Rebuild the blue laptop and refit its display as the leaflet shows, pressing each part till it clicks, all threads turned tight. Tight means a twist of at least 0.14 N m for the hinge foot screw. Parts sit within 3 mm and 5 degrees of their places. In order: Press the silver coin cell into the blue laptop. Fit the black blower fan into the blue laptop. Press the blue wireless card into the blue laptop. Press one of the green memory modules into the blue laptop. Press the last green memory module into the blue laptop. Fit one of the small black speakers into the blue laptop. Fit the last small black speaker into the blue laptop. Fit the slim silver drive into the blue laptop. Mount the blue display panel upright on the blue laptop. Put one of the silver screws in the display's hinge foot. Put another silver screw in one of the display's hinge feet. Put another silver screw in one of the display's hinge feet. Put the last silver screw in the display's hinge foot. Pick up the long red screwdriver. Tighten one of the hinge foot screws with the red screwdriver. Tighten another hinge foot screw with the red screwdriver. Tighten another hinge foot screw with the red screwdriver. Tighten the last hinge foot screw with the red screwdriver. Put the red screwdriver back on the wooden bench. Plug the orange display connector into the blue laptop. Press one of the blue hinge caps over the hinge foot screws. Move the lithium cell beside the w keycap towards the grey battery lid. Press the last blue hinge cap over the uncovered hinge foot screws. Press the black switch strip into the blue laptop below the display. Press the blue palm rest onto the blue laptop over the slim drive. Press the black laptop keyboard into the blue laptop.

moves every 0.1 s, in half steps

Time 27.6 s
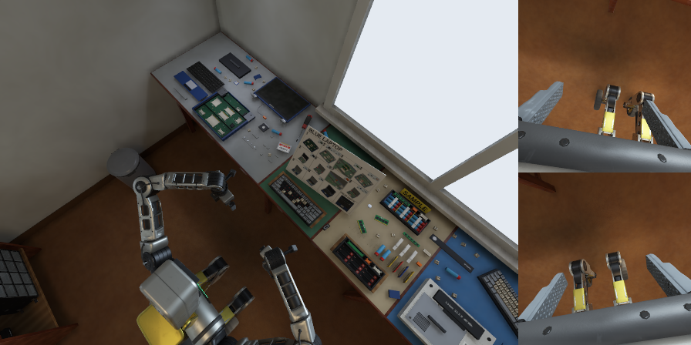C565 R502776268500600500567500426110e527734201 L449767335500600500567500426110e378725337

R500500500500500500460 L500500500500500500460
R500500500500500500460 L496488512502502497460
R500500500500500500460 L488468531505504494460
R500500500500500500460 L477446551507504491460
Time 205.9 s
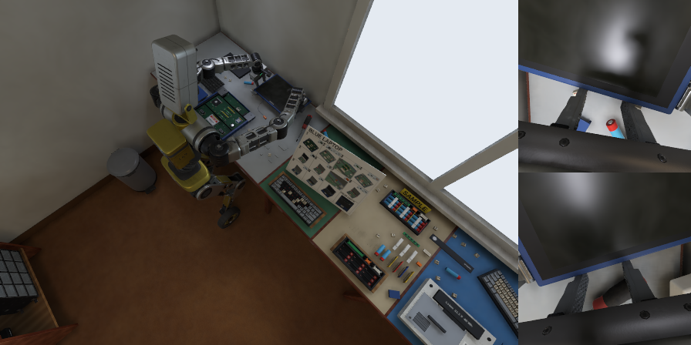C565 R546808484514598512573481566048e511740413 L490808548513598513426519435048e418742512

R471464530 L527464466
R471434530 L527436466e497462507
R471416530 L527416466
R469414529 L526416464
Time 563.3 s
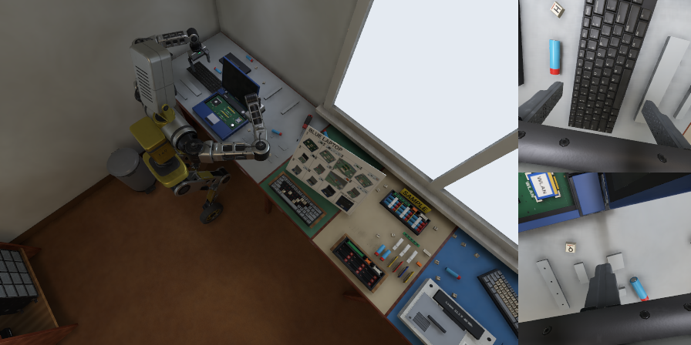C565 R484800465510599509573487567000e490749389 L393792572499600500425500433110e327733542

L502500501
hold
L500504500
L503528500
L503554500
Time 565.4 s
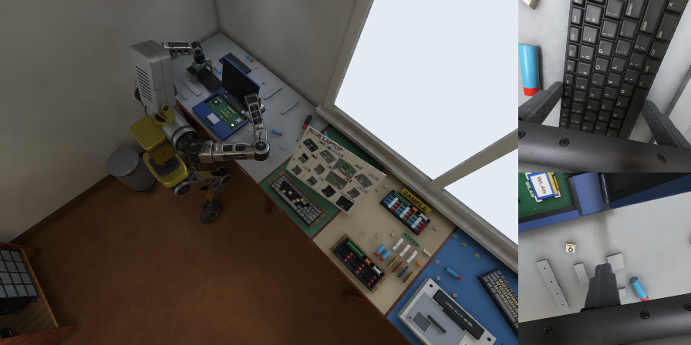C565 R485800465510599509573487567000e490749389 L393814572500600500426500433107e329740544

L500500500500500500460
L502500501500500500490
L502500501500500500490
L500500500500500500490
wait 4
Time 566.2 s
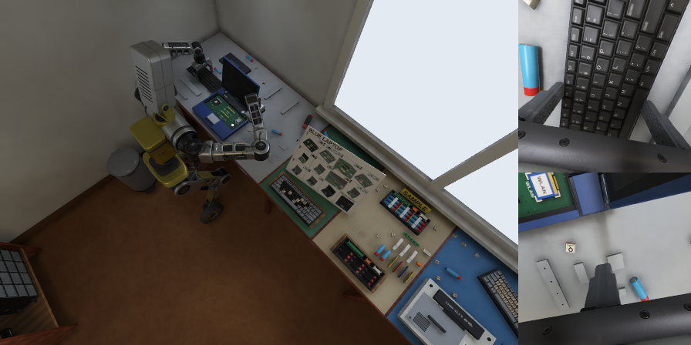C565 R485800465510599509573487567000e490749389 L393814572500600500426500433107e330740544

L500482500
L498460499
L487440490
L468434479
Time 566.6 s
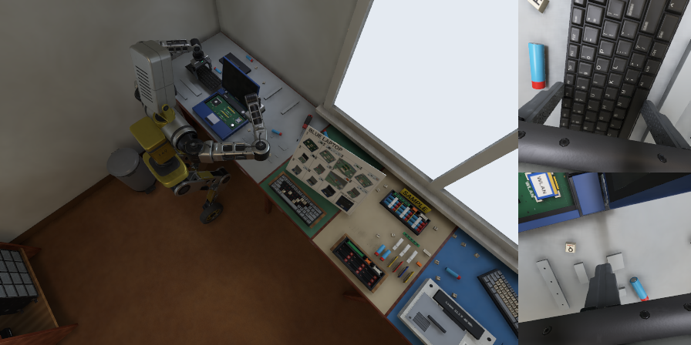C565 R485800465510599509573487567000e490749389 L393808572500600500425500433107e327738543

L439454461
L417482441500500500500
L426496420
L454498404500500500500
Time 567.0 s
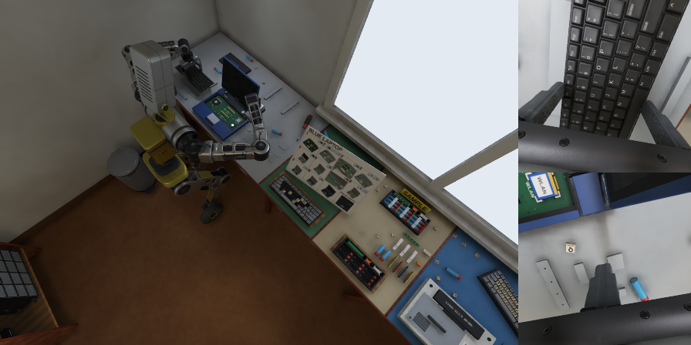C565 R484800466510599509573487567000e490749389 L378800559501600501426501433107e309741537

L506498403500500500500e482498491
L554498407
L581498411500500500500
L587498413
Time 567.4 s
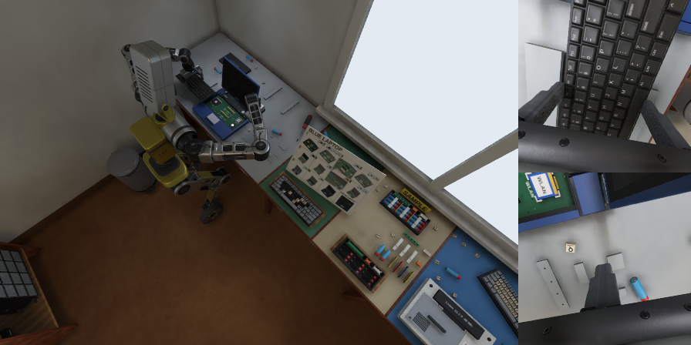C565 R485800465510599509573487566000e490749389 L386800540501600502426502433107e313738539

L589498417e601464527
L591498419500500497500e610464519
L589498417e615470510
L589498417e620476501
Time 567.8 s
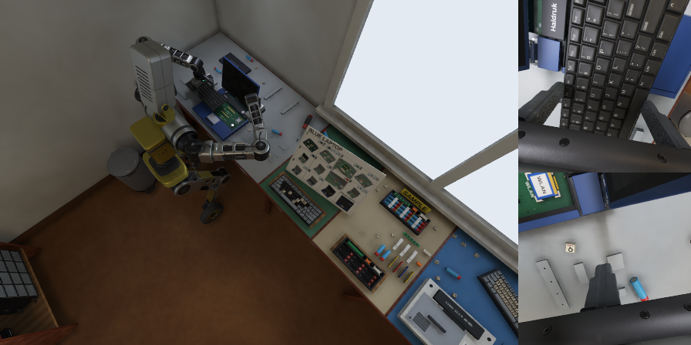C565 R485800465510599509573487567000e490749389 L405800522502600502426503433107e337731543

L589498417e623480491
L591496419e620484481
L588498419e618492471
L582500422500500497500e608494464
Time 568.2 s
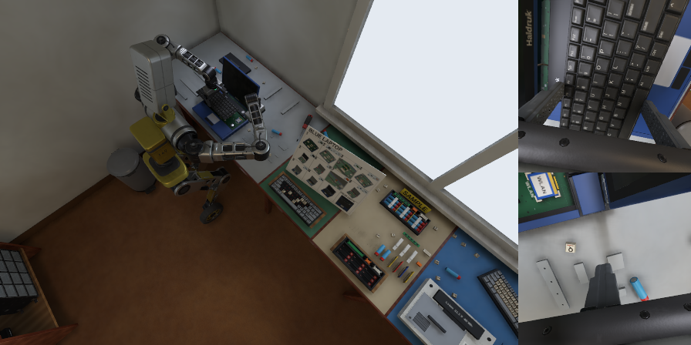C565 R485800465510599509573487567000e490749389 L424799505501600502426502433107e363727540

L559518445
L534534471
L513528490
hold
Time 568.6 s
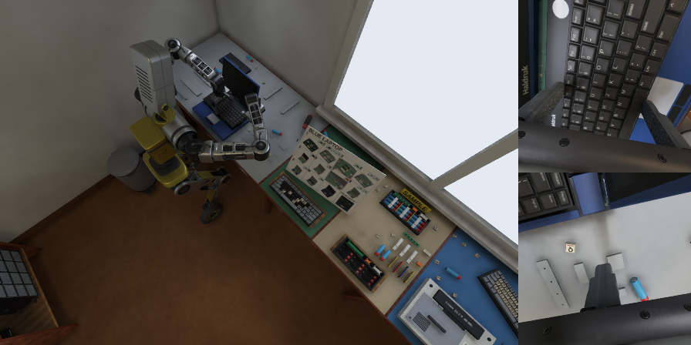C565 R485800466510599509573487567000e490749389 L433804496502600502426503433107e375730536

L500500500
L499500502
hold
hold
L499514502502500501500
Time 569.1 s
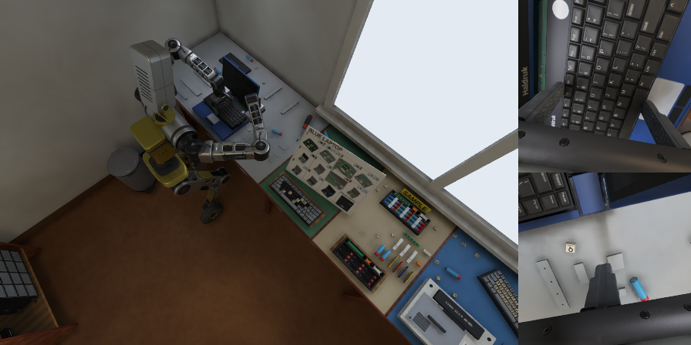C565 R484800465510599509573487567000e490749389 L433805497503600502426503433107e374730536

L499526502
L500524500498500499500
L504512498497500498500
L504506498
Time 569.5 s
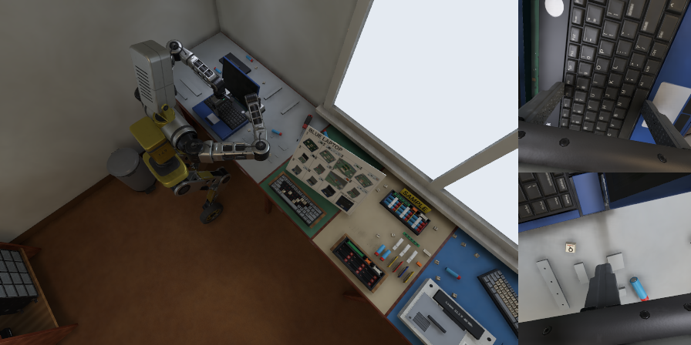C565 R484800465510599509573487567000e490749389 L433809497503600501426503433107e375732536

L503506500
L498504503
L495502506
L496500505502500501500
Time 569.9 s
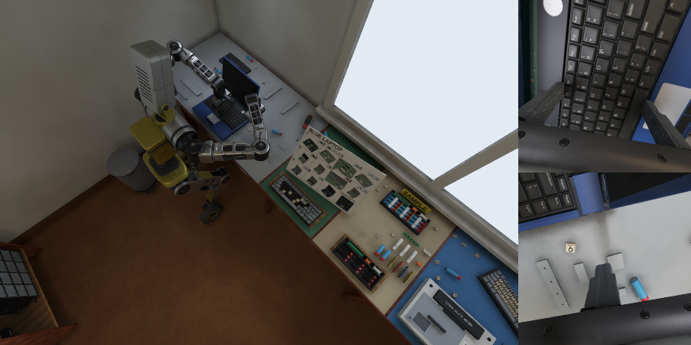C565 R485800465510599509573487566000e490749389 L433810497503600501426503433107e375733536

L498500503503500502500
L496500502
L494500501
hold
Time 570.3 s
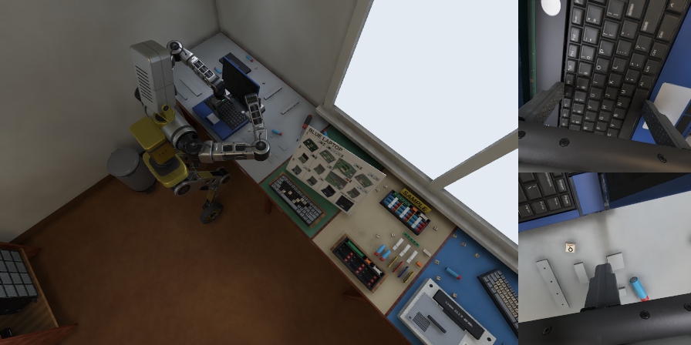C565 R485800465510599509573487566000e490749389 L432810496503600502425503433107e375733536

L496500502502498501510
hold
hold
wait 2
L500498500
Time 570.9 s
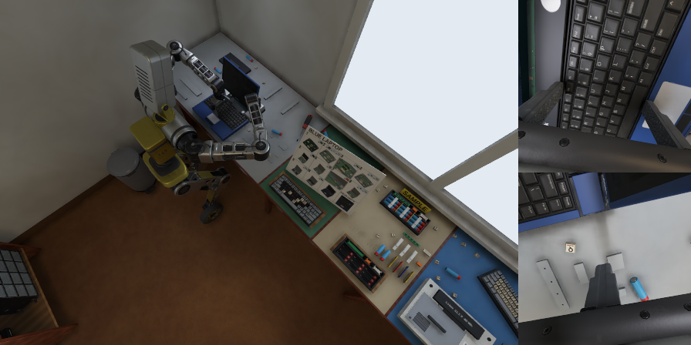C565 R484800465510599509573487567000e490749389 L432810497502600503426503433110e375733536

L500494500
hold
L500498500500500500460
L501500498498500503460
